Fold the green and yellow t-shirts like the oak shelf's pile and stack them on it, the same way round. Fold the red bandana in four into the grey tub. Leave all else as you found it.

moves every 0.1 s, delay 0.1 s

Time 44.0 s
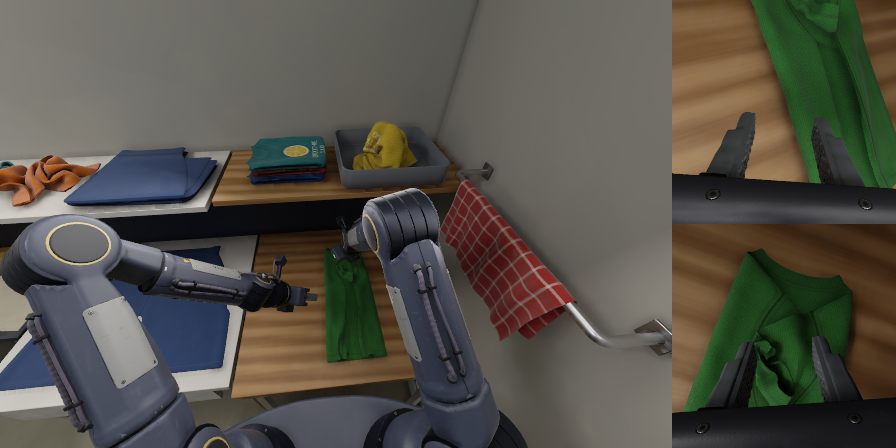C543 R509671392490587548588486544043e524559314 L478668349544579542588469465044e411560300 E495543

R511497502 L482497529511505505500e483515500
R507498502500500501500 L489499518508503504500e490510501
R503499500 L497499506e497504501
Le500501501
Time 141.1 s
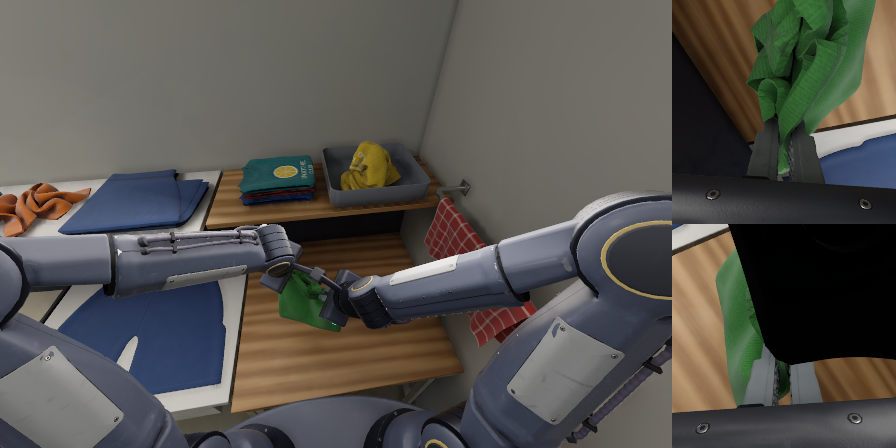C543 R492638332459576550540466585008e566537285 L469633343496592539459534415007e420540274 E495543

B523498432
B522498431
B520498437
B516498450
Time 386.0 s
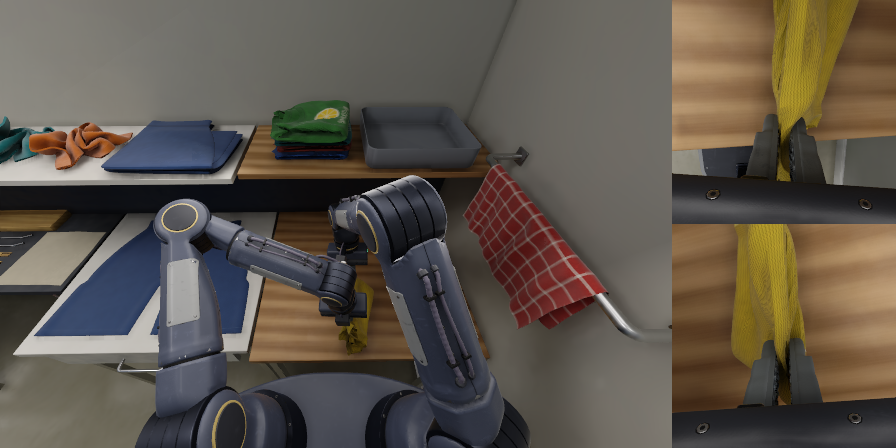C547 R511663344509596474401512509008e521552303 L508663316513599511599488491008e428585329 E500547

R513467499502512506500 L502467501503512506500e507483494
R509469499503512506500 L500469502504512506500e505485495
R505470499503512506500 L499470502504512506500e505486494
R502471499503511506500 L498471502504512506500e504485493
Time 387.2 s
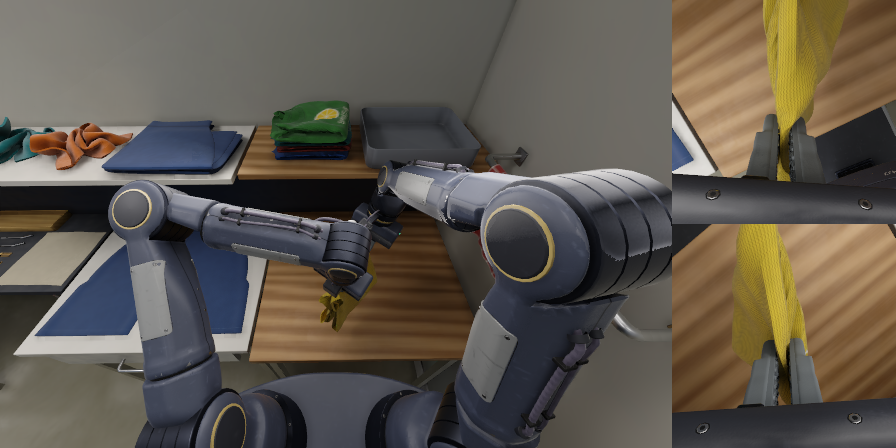C547 R516626344472596494420480556008e546533279 L502626321497596528580519444008e427565318 E500547

R497475498504511506500 L485475505505511506500e489492489
R496474499504511506500 L486474506505511506500
R496473499505511506500 L486473506506511506500e488484481
R496472498506511506500 L487472506506511506500e487480475
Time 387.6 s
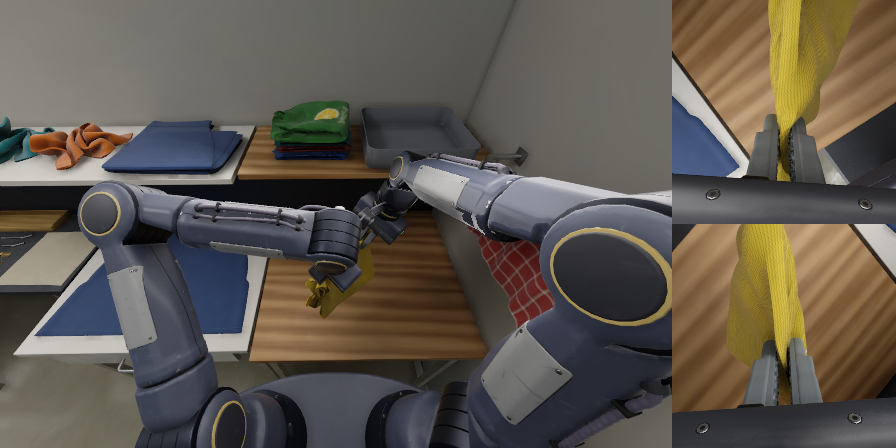C547 R515615344464593505432470566008e553530270 L496615324494593536568530433008e422561314 E500547

R497471498506510505500 L488472505507511505500e487483476
R496470499507510505500 L488471506508511505500e486482471
R495469500508511504500 L488469507508510504500e485483470
R494469499509511504500 L488468506508510503500e485490475
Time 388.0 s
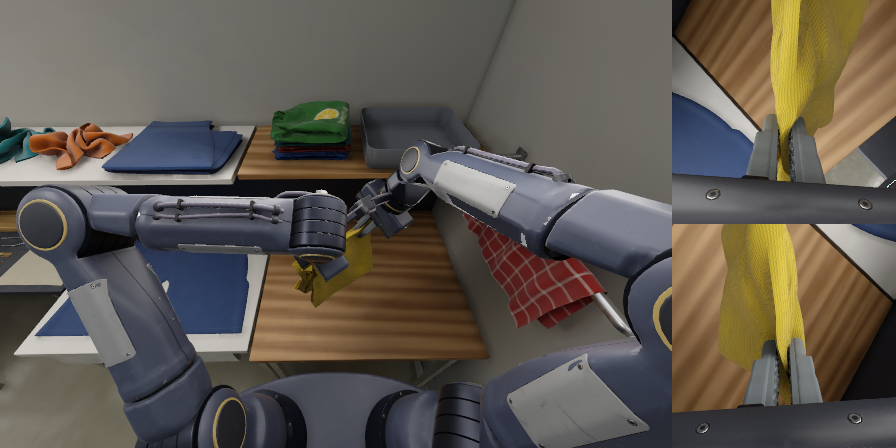C547 R513604343459589519445459573008e562529261 L491604327494589546555541427008e416554303 E500547

R494468500509510503500 L488468506509510503500e484497483
R494467500508510503500 L488467507509511504500e485500487
R493467500508510503500 L488467508509511504500e486502489
R493467499509510504500 L488467508509510504500e486504491
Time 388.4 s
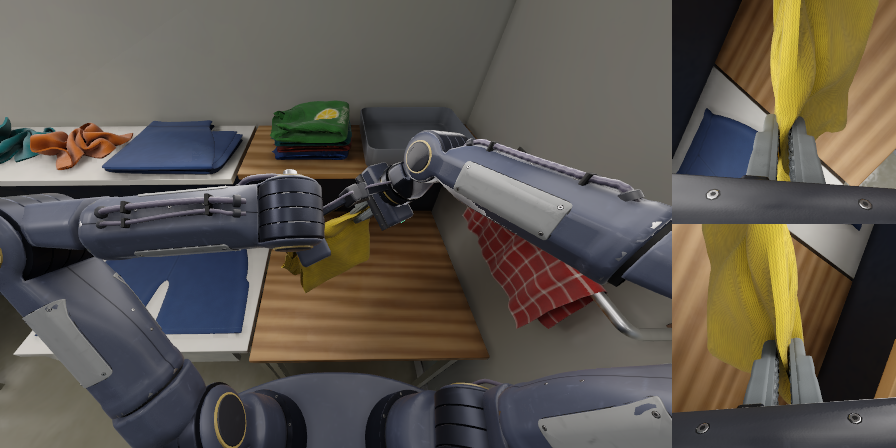C547 R511590344459584536458447574008e571531254 L486591330498582557542552426008e410551295 E500547

R492466500509511504500 L488466508509510503500e486501485
R493465500509511504500 L489466509509510503500e486498482
R493466500508511503500 L489466509509510504500e488501487
R493468500508510503500 L491467510509510504500
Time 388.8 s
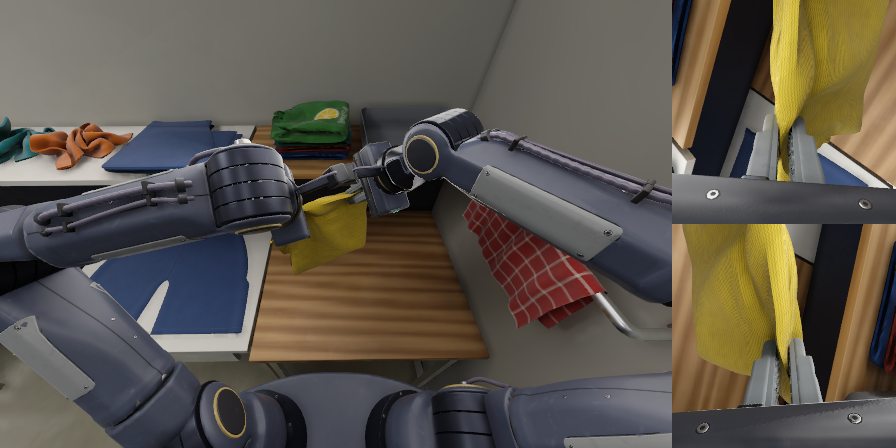C547 R508576344461576552472436572008e579533252 L481577334503575566528563427008e404552289 E500547

R493468500508510504500 L491467511508510503500
R494467500509510504500 L492467512509510503500
R495466501509509503500 L493467513509509503500
R494463504509507502500 L493464515510507502500
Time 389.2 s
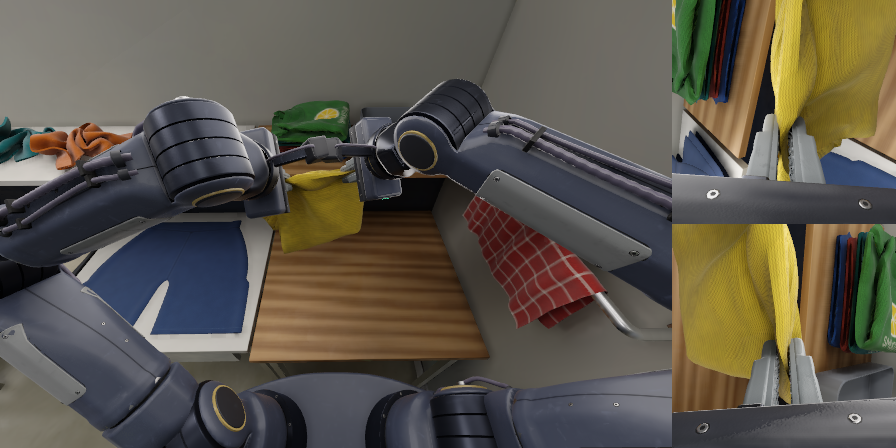C547 R505563344466567565486427567008e581533252 L477563339510567574515572432008e400555288 E500547

R494462508509505501500 L493462516510505501500
R494460513509505501500 L494459519510504501500e502499503
R494459517510505500500 L495458522510504501500
R495460520510505501500 L494460524510505501500
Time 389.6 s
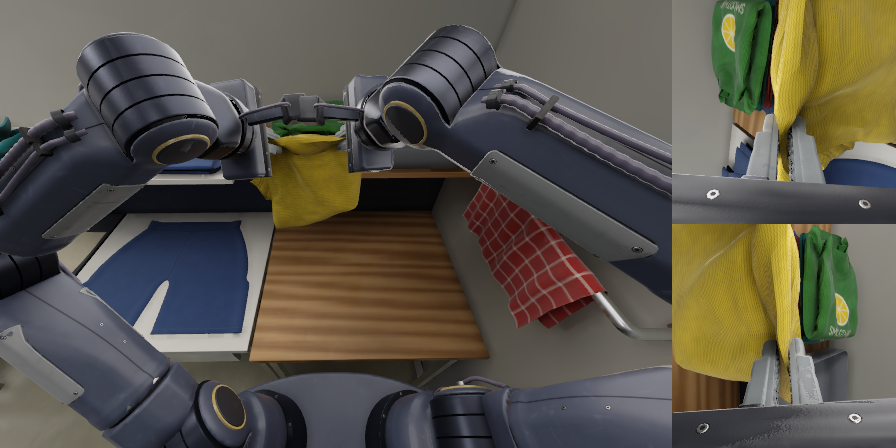C547 R503549347470559575492420559008e576532252 L475550345515558580508580440008e400555289 E500547

R495462522510504501500 L494462525510505501500
R496466525510504501500 L495466527510504501500
R497471526510505501500e471496503 L497471527510504501500
R498478526509505501500 L498478528510504501500
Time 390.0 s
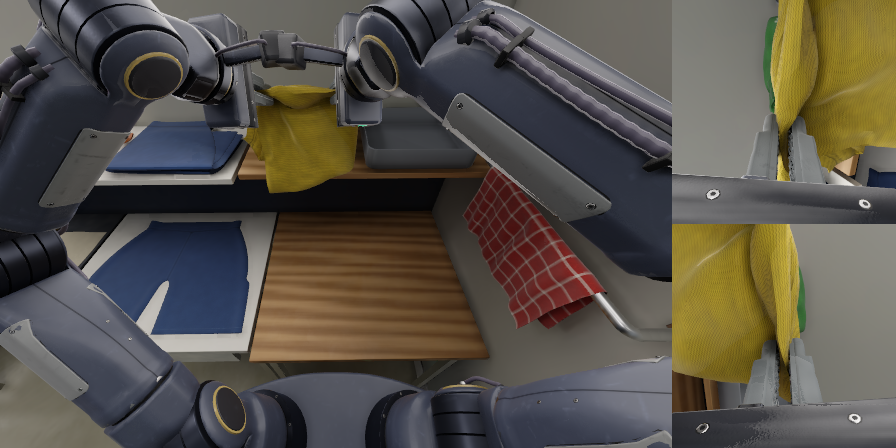C547 R500534356475548584496413549008e565529253 L472534356520548586503587451008e402554290 E500547

R498484526509504501500 L499484529510504500500e502509514
R501490528508502500500 L500490530508503500500e503509516
R502494530506501500500 L501494532506501500500e505507515
R502495532505500500500 L502495534506500500500e507505515
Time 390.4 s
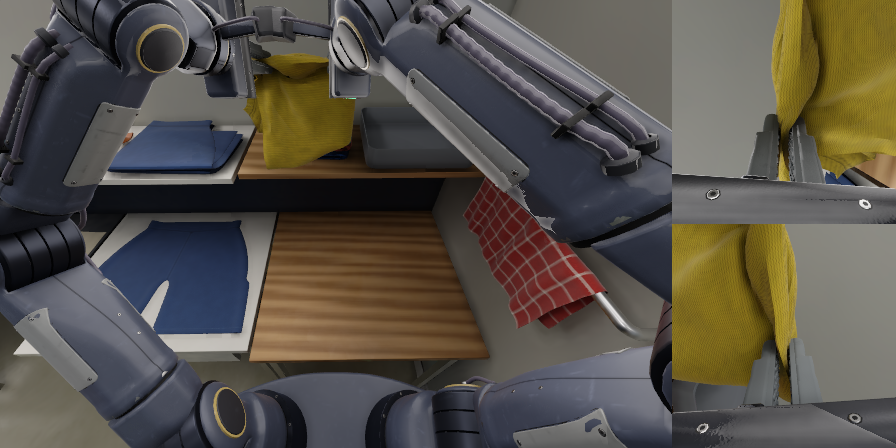C547 R499525368480537591500407538008e555528256 L471525368525536590500593462008e404557295 E500547

R501496533505500501500 L501495534506500500500e508506515
R501496536506500501500 L501496536505500500500e510507517
R501497539506500500500 L501497538505500500500e512508518
R501497540505500500500 L501497539505500500500e513509519
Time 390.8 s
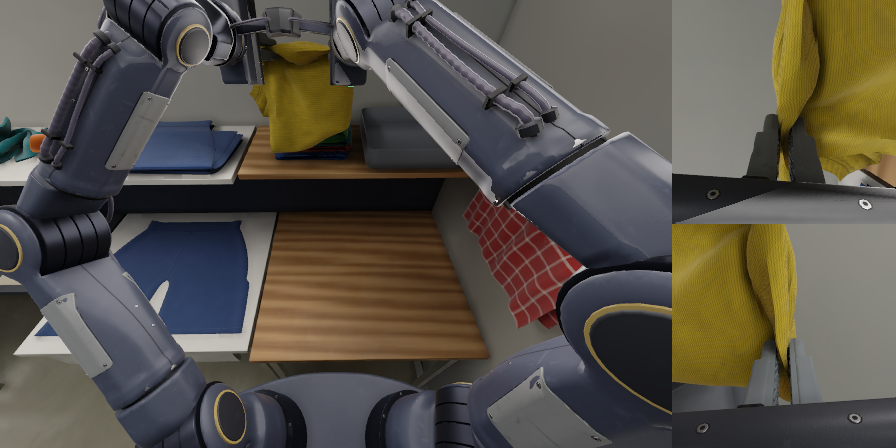C547 R499524384480529593500405530008e548529264 L472524385525529592500595470008e407559302 E500547

R501497542505500500500 L500497541506500500500e515509520
R501497544505500500500 L501497542506500500500e517509520
R501498541505500500500 L501498539505500500500e518509519
R501499526 L501499525
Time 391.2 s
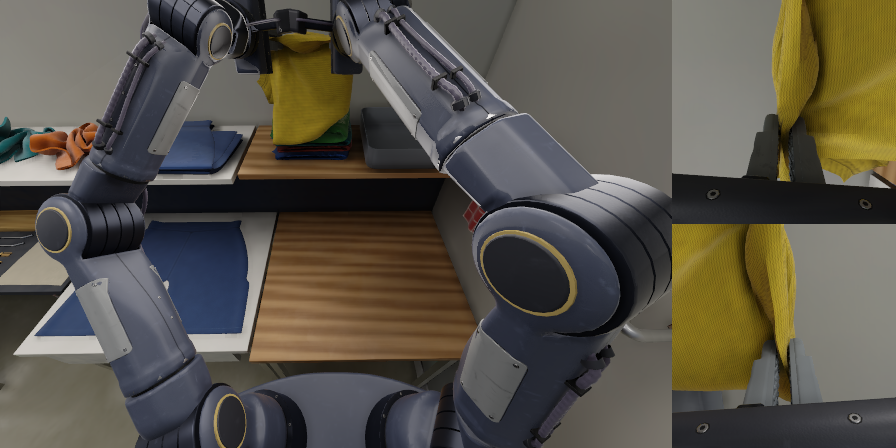C547 R500523402480523595500403524008e541533277 L472523403525523594500597476008e414563310 E500547

L501499508502500500500
R501497497
R501498496501500500500
L500499499
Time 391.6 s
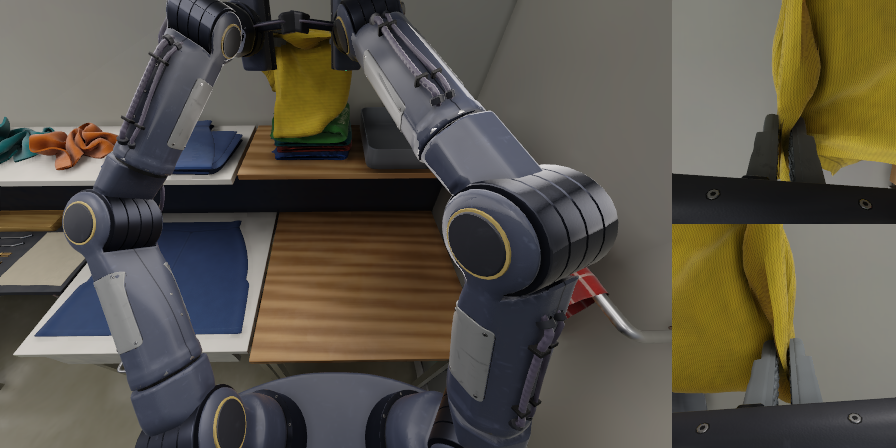C547 R500523409480521596500402521008e539535283 L472523409525520595500598479008e417564313 E500547

hold
hold
L501499498
hold
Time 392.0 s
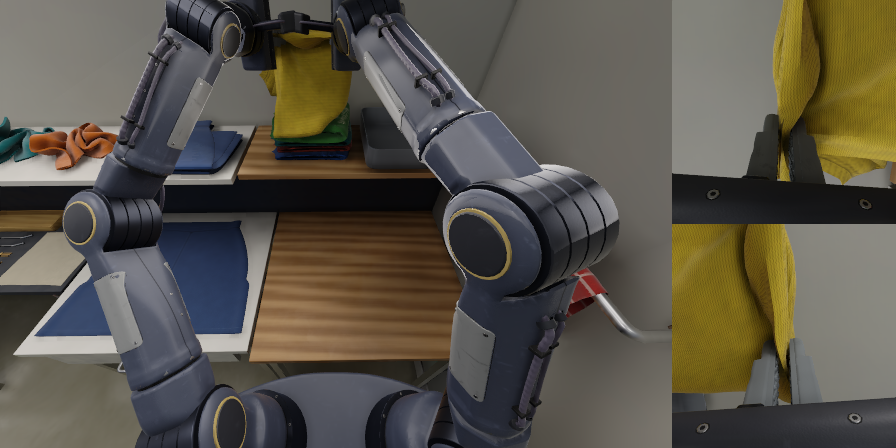C547 R500523409480521596500402521008e539535283 L472523409525520595500598479008e417564313 E500547

hold
hold
hold
hold
